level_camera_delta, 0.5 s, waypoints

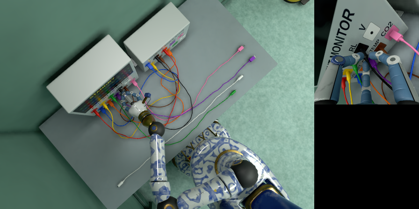R -160 1161 135, -62 41 67, 28 91 -31, 16, tips 0 -15 145, 14 7 146, -15 7 146. Base. Camera 1274, 0 100 8, 100 0 0

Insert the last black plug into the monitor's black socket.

R504512492509503508491t500498501i493497501m508497500 B500500500
